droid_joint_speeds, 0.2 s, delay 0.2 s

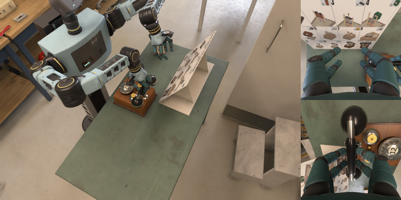R joints 111 9 -100 103 -85 78 83, 405 59 1031, 23 4 -97, -95 -18 -24, 20, tips 18 -17 129, 19 19 130, -19 19 131, -19 -17 130. L joints 117 74 -91 137 -90 94 -18, 405 253 1115, 42 7 -91, 18 -98 1, 46, tips 19 31 131, 19 -31 131, -19 -31 131, -19 31 131. Torso joints 710. Base. Camera 877 -399 1953, -36 39 -85, 78 62 -5

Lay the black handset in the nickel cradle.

[-0.03, -0.01, -0.03, 0.01, -0.04, -0.03, 0.02, 0.96, 0.000, 0.000, 0.000, 0.000, 0.000, 0.000, 0.000, 0.000, 0.000, 0.000, 0.000, 0.000, 0.00, -0.01, 0.00, 0.00, 0.00, 0.00, 0.01, 0.59, 0.000, 0.000, 0.000, 0.000, 0.000, 0.000, 0.000, 0.000, 0.000, 0.000, 0.000, 0.000, 0.000, 0.000, 0.000, 0.00]
